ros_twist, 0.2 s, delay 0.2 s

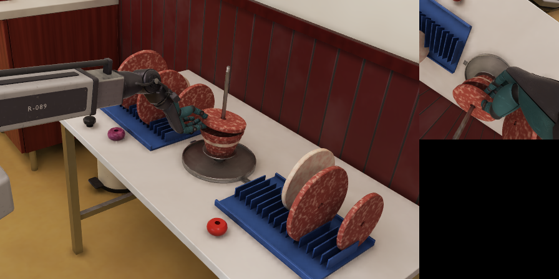R 716 -235 167, 85 -50 -19, -21 1 -98, 13, tips 15 34 122, 21 63 123, 4 61 123, -13 60 119, -28 58 108. Base. Camera -418 -869 886, 76 40 -52, 51 -86 7

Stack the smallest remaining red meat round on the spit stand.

twist: {linear: {x: -0.043, y: 0.028, z: -0.015}, angular: {x: 0.00, y: 0.00, z: 0.00}}
gripper: {position: 0.031}
thumb: {thumb_x: 0.000, thumb_y: -0.016, thumb_z: 0.003}
index: {index_x: -0.005, index_y: 0.031, index_z: 0.001}
middle: {middle_x: 0.000, middle_y: 0.036, middle_z: 0.003}
ring: {ring_x: 0.000, ring_y: 0.022, ring_z: 0.000}
little: {little_x: 0.000, little_y: 0.024, little_z: 0.000}
cmd_vel: {linear: {x: 0.000, y: 0.000}, angular: {z: 0.00}}
